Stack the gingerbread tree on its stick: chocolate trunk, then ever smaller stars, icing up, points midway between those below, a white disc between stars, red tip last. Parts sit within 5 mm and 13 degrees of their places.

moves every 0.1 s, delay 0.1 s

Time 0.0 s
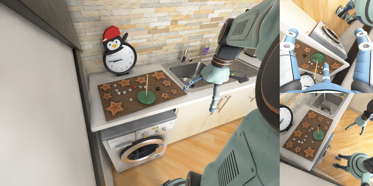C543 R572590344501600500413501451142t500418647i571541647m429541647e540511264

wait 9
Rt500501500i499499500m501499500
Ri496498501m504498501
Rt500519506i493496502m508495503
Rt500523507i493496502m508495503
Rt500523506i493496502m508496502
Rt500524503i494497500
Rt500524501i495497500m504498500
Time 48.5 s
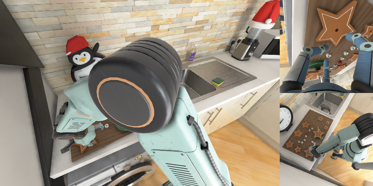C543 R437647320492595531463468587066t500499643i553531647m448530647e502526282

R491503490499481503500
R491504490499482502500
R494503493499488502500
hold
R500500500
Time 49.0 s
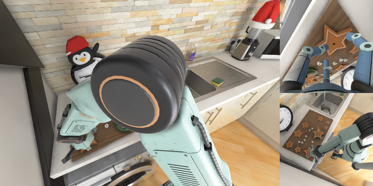C543 R432648315479594525441467573066t500499643i553531647m448530647e503525281

R500500500
Rt500505496
Rt500511491
hold
hold
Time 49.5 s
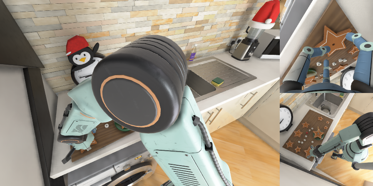C543 R432648315479594525441467574069t500506637i553531647m448530647e503525281

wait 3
Rt500501498
Rt500502496
hold
Rt500502497
Rt500501497
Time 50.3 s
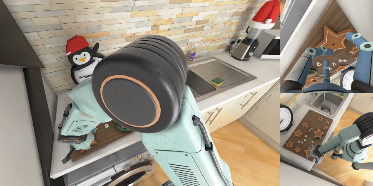C543 R432648315479594525441467574073t500512629i553531647m448530647e503525281

hold
Rt500500498
R499507499t500500498
R499516498500499499500t500501497
R499519499
R500515500
R500508500
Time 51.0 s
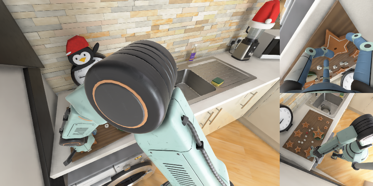C543 R432653314480595525440468573074t500513625i553531647m448530647e500528283

hold
hold
Rt500500501i495497500m505497500
Ri485491500m515491500
Rt500500501i485491500m515492500
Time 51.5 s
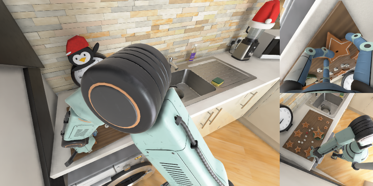C543 R432656314480595525440468573067t500513625i549528647m452527647e498529283

Rt500499502i486492500m513493500
Ri486492499m512493500
R501501500500500500500i485491498m513493499
Rt500501498i486492498m514494498
Ri487495498
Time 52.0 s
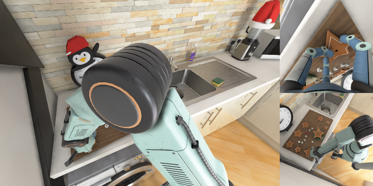C543 R432655314479594525440467573053t500513626i541522647m461521647e498529283

Rt500501497
Rm513495498
Ri487497498
hold
R501501499
R501496499
R501490500
R501479502500504500500
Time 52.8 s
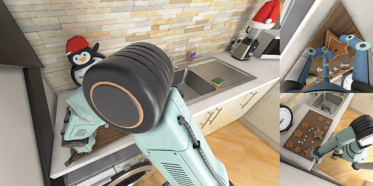C543 R432653314480595525440468573053t500514624i541521647m461519647e500527282

R503470503500508500500
R505468505500512500500
R507470507500517500500
R508472509500519500500
R507471509500519500500
